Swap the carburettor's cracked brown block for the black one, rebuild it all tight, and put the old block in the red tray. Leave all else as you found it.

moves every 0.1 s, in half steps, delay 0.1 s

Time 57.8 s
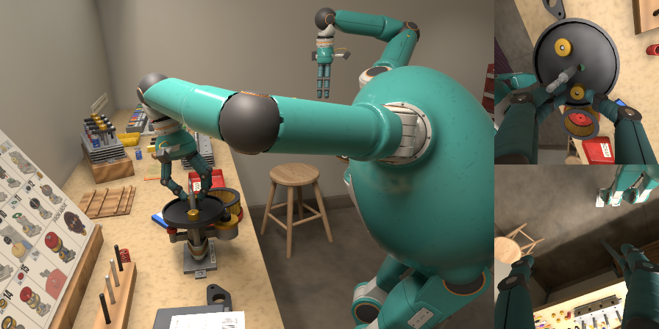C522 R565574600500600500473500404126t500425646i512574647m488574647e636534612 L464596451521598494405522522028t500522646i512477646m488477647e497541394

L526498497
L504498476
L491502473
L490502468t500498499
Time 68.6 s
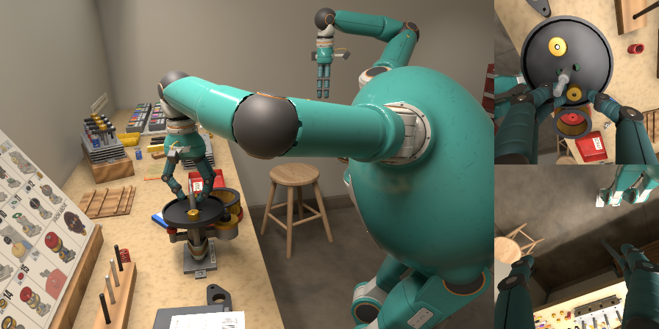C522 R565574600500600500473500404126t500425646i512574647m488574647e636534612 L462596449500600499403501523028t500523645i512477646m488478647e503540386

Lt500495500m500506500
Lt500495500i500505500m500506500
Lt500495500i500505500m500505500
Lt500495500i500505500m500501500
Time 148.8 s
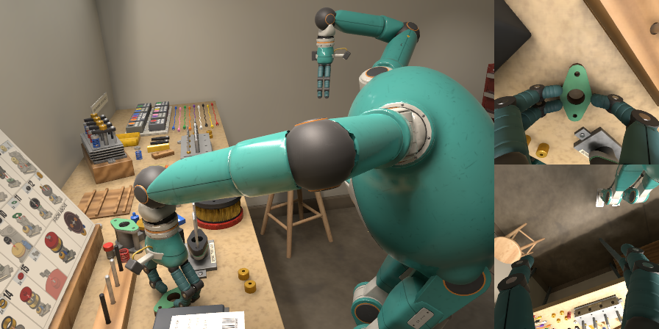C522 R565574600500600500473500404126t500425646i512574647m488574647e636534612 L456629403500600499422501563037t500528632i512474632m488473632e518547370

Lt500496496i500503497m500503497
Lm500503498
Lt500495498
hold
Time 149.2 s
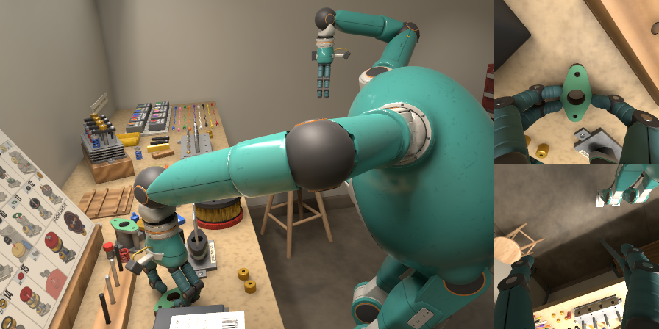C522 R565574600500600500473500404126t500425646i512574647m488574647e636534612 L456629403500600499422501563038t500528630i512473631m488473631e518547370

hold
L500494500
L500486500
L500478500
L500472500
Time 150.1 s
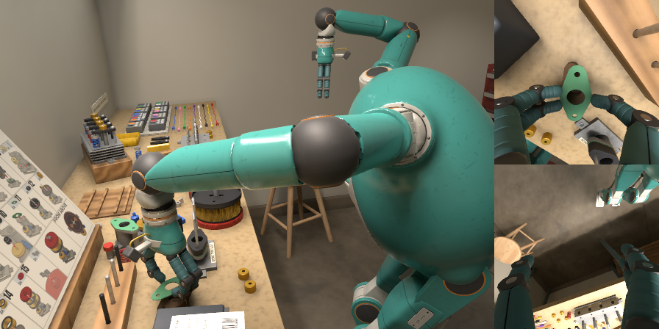C522 R565574600500600500473500404126t500425646i512574647m488574647e636534612 L455622403500600499422501563037t500528630i512474630m488473631e520545369

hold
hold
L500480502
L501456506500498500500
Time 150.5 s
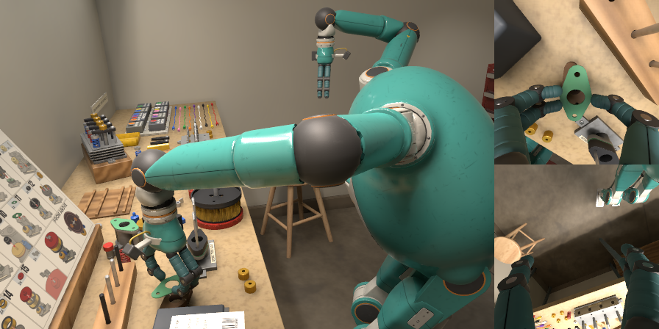C522 R565574600500600500473500404126t500425646i512574647m488574647e636534612 L456620403500600499422501563037t500528630i512474630m488473631e520545369

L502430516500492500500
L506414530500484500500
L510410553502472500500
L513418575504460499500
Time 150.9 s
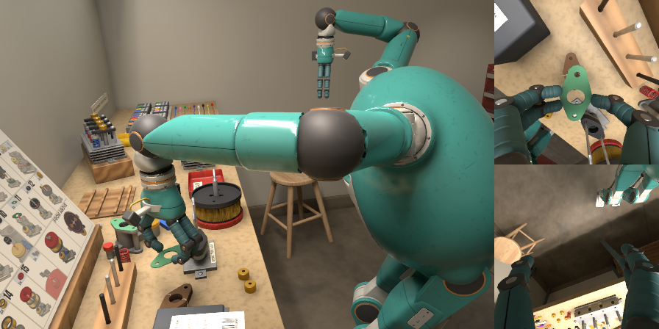C522 R565574600500600500473500404126t500425646i512574647m488574647e636534612 L457602410500600500415500552037t500528630i512474630m488473631e520542370

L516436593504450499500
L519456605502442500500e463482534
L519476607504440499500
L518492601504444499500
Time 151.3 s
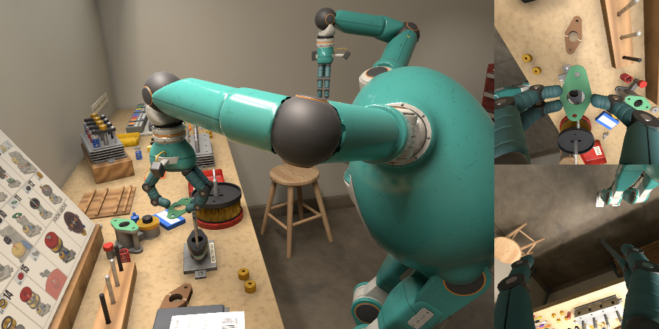C522 R565574600500600500473500404126t500425646i512574647m488574647e636534612 L460592432499600501401499514037t500528630i512474630m488473631e513539377

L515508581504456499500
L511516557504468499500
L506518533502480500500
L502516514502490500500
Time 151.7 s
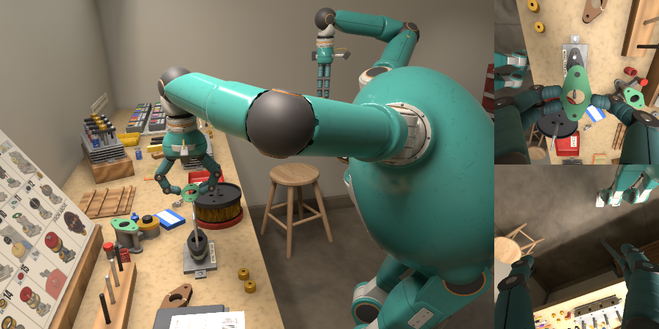C522 R565574600500600500473500404126t500425646i512574647m488574647e636534612 L463594446498600502401499489037t500528630i512474630m488473631e507539383

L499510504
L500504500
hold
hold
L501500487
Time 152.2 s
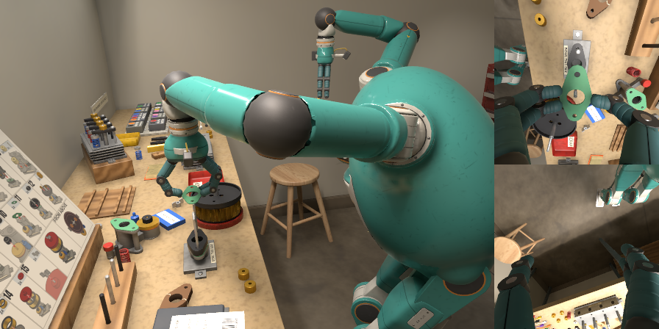C522 R565574600500600500473500404126t500425646i512574647m488574647e636534612 L463596446499600503401499487037t500528630i512474630m488473631e507539383

L504502474498500500500
L505504470
L504508474
L500510485
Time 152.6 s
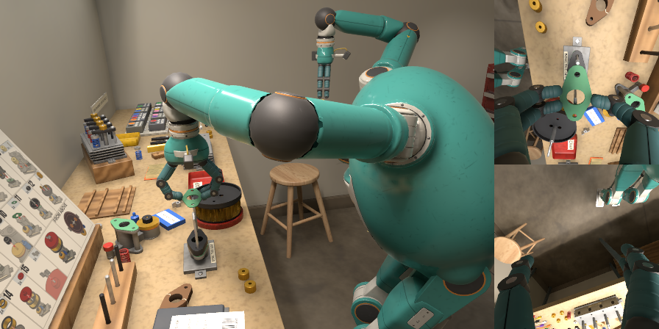C522 R565574600500600500473500404126t500425646i512574647m488574647e636534612 L463596441498600503401499487037t500528630i512474630m488473631e510540379

L500512494
L500514498
L500512500
L500506500
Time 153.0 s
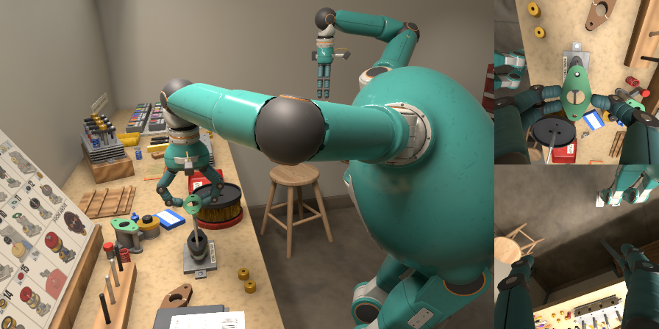C522 R565574600500600500473500404126t500425646i512574647m488574647e636534612 L463599440498600502401499487037t500528630i512474630m488473631e510541379

L500502500
hold
hold
L500518500
L500540500
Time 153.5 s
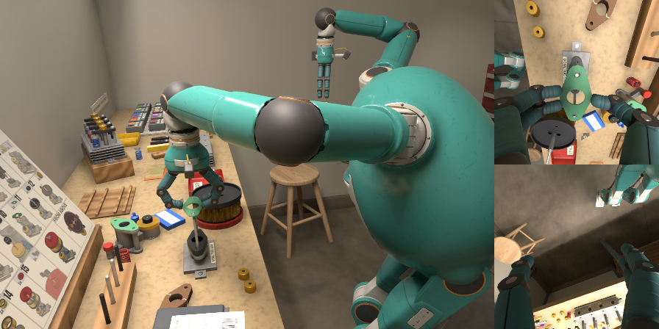C522 R565574600500600500473500404126t500425646i512574647m488574647e636534612 L463600440498600503401499487037t500528630i512474630m488473631e510541379

L500558500
L498566500
L500562500i500503500m500504498
L500552500e493510504
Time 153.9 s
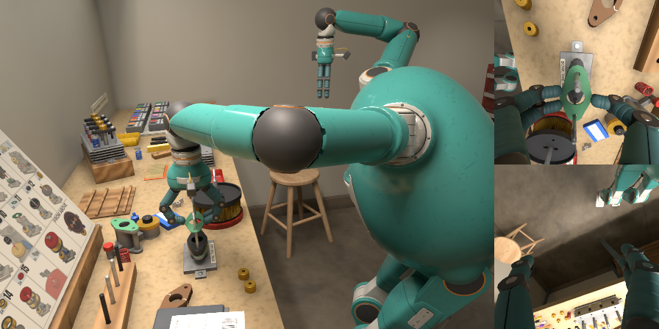C522 R565574600500600500473500404126t500425646i512574647m488574647e636534612 L463613440499600502401499487037t500528630i512474630m488473631e509545379

L500536498e495500505
L500522500e497502503
L500510500
hold
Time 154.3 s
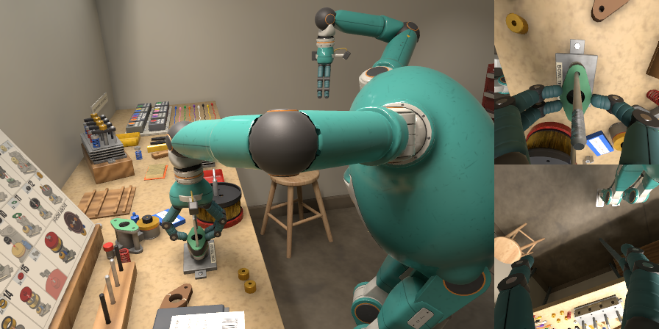C522 R565574600500600500473500404126t500425646i512574647m488574647e636534612 L464620440499600502401499487037t500528630i512474631m488473631e508545379

hold
Lt500497499i500502500m500503499
Lt500499500i500501500m500501500
Lt500501500i500499500m500499500
Lt500502500i500498500m500497500
Lt500504500i500496500m500496500
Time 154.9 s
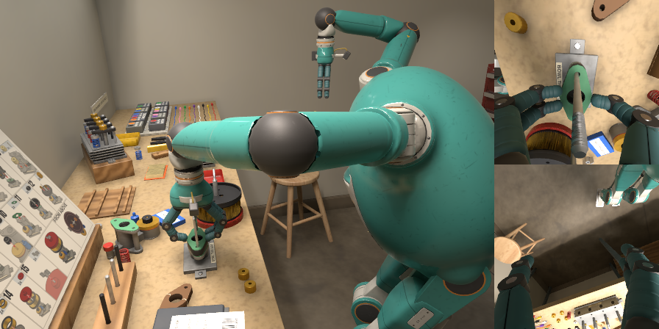C522 R565574600500600500473500404126t500425646i512574647m488574647e636534612 L464620440498600502401499487038t500528630i512473631m488472631e508545379

Lt500505500i500495500m500495501
Lt500506502i500492503m500495502
Li500495503
L500498500
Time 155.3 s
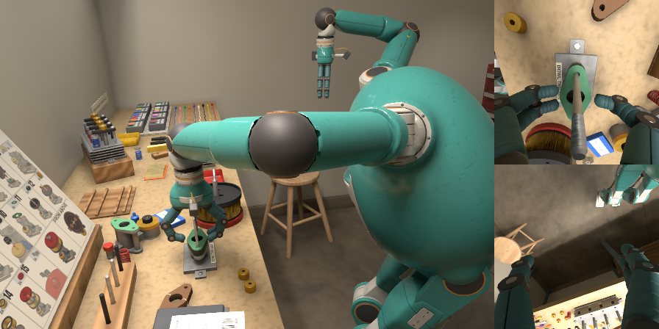C522 R565574600500600500473500404126t500425646i512574647m488574647e636534612 L464620440498600503401499487050t500534631i512466633m488467632e508545379

L500482500m500499501
L500464500
L500444500
L500428502
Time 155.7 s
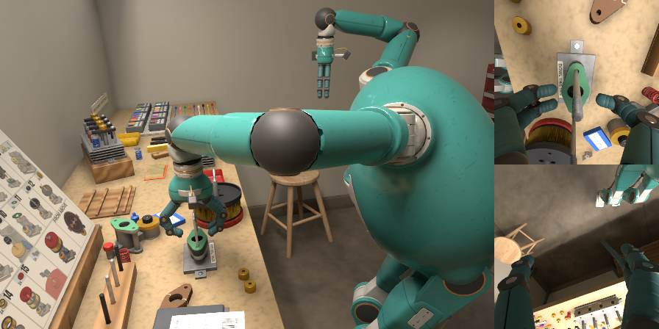C522 R565574600500600500473500404126t500425646i512574647m488574647e636534612 L463613440498600503401499487052t500535632i512466633m488466633e509544379

L500420502
L502422500
L500436500
L500454500
